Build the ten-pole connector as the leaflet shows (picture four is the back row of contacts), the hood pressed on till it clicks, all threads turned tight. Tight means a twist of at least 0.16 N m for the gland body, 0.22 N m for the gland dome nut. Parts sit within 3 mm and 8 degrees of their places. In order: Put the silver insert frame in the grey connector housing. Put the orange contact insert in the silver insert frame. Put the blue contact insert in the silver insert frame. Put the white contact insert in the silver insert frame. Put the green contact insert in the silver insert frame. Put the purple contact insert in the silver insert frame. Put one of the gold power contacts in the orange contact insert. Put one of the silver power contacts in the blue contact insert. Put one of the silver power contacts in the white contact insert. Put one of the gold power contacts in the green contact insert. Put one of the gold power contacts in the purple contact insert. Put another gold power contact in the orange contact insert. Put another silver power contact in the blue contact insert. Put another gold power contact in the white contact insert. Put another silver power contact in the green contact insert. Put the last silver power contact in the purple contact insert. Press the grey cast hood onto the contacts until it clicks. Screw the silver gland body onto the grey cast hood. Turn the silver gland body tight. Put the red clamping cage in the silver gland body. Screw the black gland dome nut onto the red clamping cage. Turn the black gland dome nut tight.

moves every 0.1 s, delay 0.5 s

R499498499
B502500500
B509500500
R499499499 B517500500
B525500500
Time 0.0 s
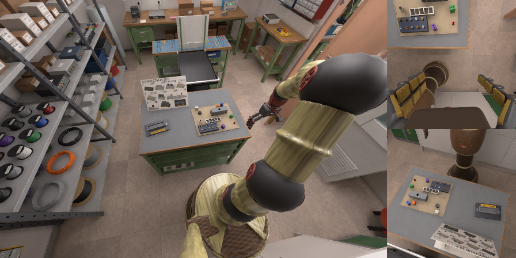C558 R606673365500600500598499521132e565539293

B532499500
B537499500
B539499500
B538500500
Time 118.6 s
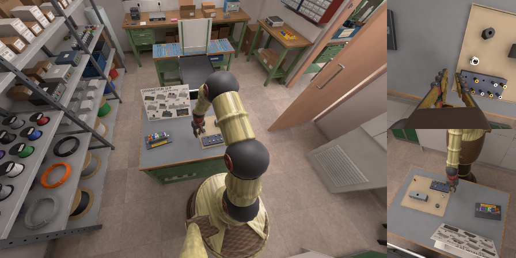C558 R516731383499600500589500545021e529571332

R504503500
R500500499
hold
hold
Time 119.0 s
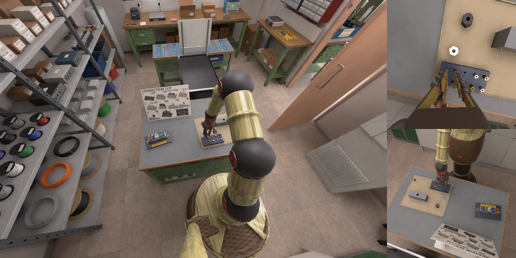C558 R531734383499600500589500545021e536572333

hold
hold
hold
R500499499
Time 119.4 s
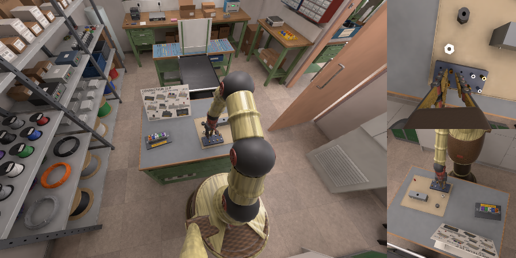C558 R534737382500600500589500545021e537574334

hold
R500499499
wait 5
R501501499
R501504499
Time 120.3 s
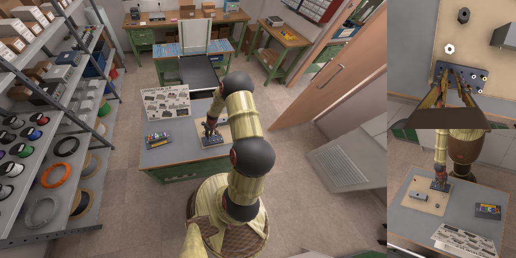C558 R534737383500600500589500545021e537574335

R501506499
R500506500500500500487
R500506499
R500505499
R501503498
R501500499
hold
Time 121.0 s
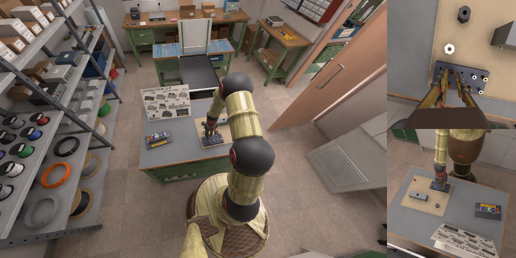C558 R534739383500600500589500545021e537576336

R500498499500500500488
hold
hold
hold
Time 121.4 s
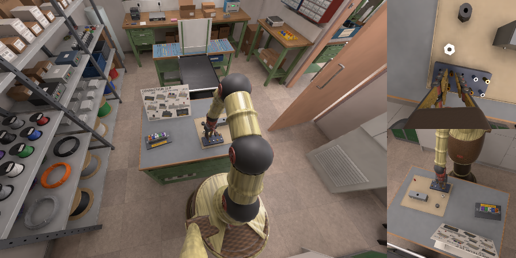C558 R534741382501600500589500545016e537578337

hold
Re501502507
hold
R501499499
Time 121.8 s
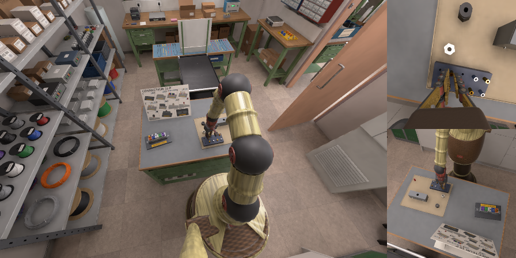C558 R534741383501600500589500545011e537578337

hold
R501497499
R501491499
R500484499
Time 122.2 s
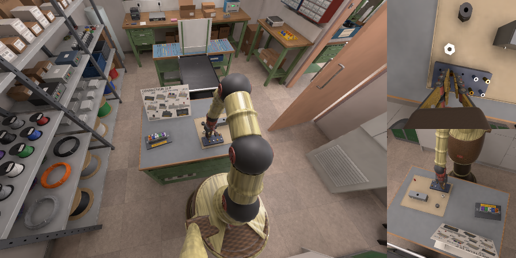C558 R534741383501600500589500545010e537577337

R499475499
R495470499
R484472500
R470479501
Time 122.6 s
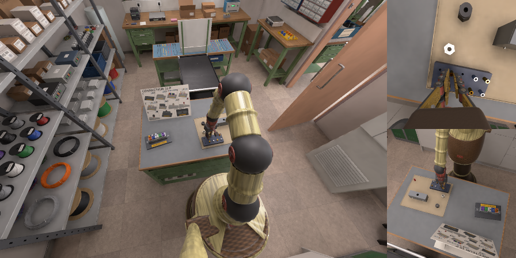C558 R534741382501600500589500545010e537577337

R452487501
R438492502
R431494501
R429493501
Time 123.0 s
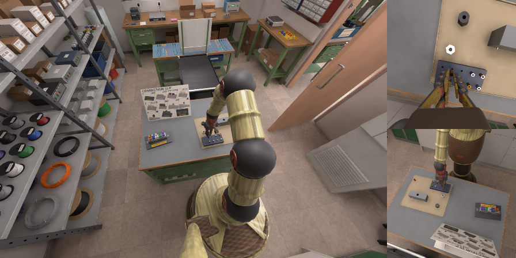C558 R532731382501600500589499545010e537571333

R430493501
R431493501
R431493501
R430493501
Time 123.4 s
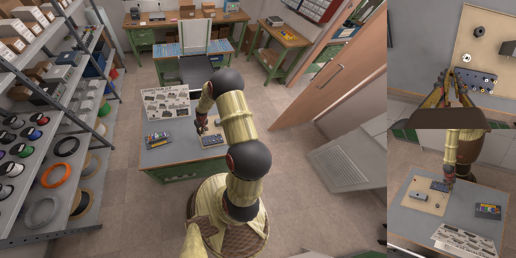C558 R512727384502600500589499545010e526568330

R430493502
R430493502
R434494502
R438494501
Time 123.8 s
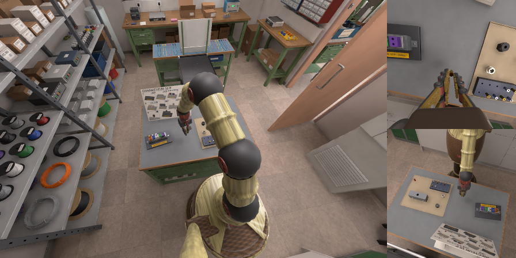C558 R483724385502600500589499545010e511570328

R448496501
R458499500
R472504500
R482506500
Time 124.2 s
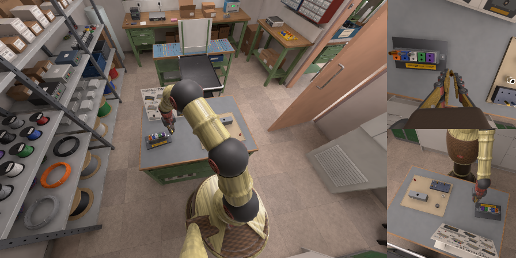C558 R451722386502600500589499545010e493577326

R492505500
R497502500
R501500499
hold
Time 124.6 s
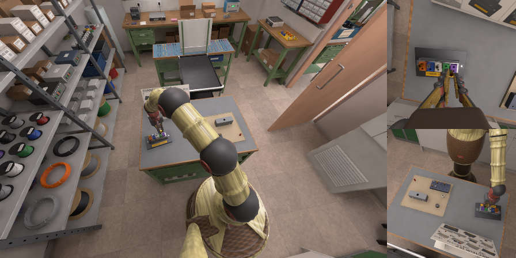C558 R434722387501600500589499545010e486582325

hold
hold
hold
hold
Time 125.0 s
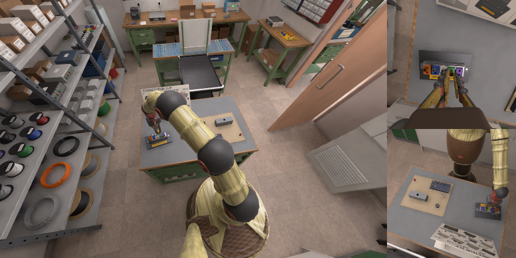C558 R430724387500600500589500545010e483586326

R502498499
hold
hold
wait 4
R502500499
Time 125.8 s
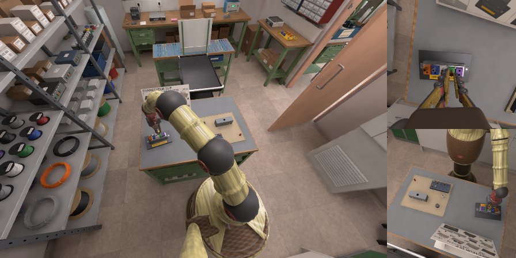C558 R430724387500600500589500545010e483586326

R502501499
R502503499
R501502499
R501503499
R501502499
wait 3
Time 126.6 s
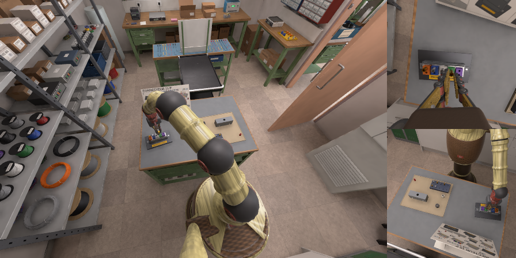C558 R431725387500600500589500545010e483587326

hold
R501503499
R501507499
R501509499
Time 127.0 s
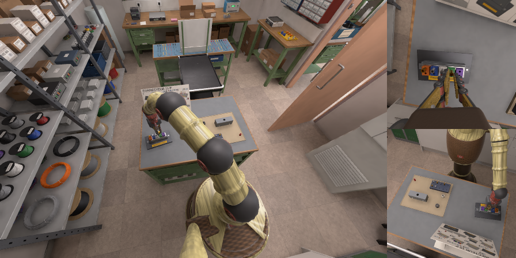C558 R431727387500600500589500545010e482588327

R502506499501500500510
R502502499501500500505
hold
hold
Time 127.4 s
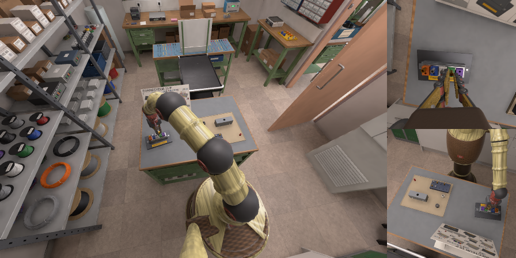C558 R431727387500600500589500545010e482588327

hold
hold
hold
hold
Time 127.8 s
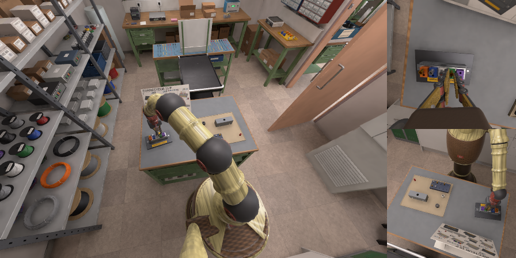C558 R431731387501600500589499545010e482590327

R501498499
hold
R501495499
R501489499
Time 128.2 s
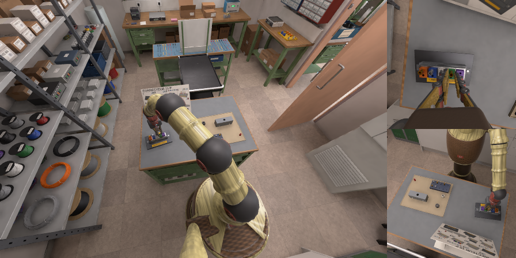C558 R431731387501600500589499545016e482590327

R504484499
R510482498
R523486497500500500505
R538493495
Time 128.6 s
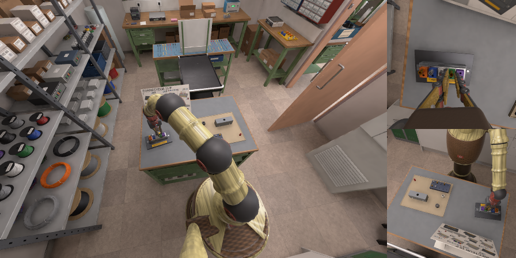C558 R431731387501600500589499545016e481590327

R554501492
R564503491
R568503490
R569503490
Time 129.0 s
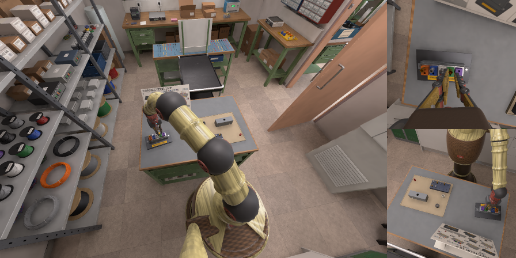C558 R432726386501600500589499545016e483586326

R569504490
R569504490
R569504490
R570503490
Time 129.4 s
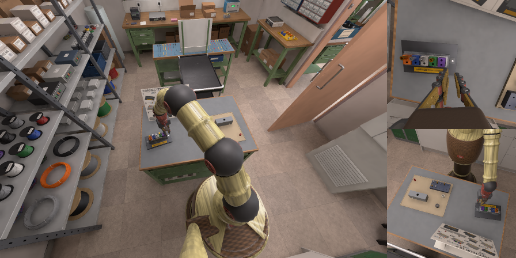C558 R451726384500600501589500545019e493578326

R570503490499500500500
R570503491
R567503491500500499500
R564503491
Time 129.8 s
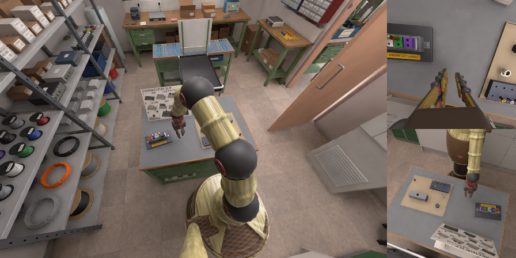C558 R479728380500600501589500545021e506572327

R556504492
R547505493
R536507495
R526509497
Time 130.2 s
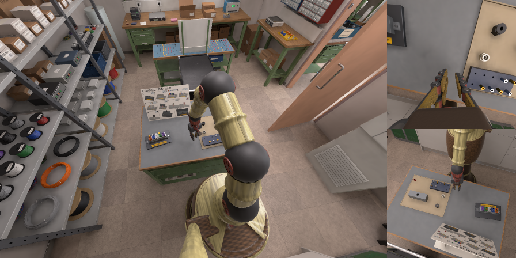C558 R506730376499600500589501545021e522569328

R515509498
R506506498
R502502499
hold
